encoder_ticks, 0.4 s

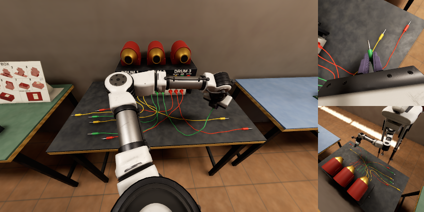R joints -23 104 87 114 -83 -67 -50, 678 -339 950, 33 -36 -87, -72 -69 0, 12. Torso joints 582. Base. Head -4 44. Camera 252 -5 1378, 72 -5 -69, -6 -100 0
1790,3236,3036,3340,1107,1289,1484,12,582,0,0,2048,2007,2547

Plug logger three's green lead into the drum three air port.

1749,3264,3036,3268,1100,1243,1406,0,582,0,0,2048,2007,2547
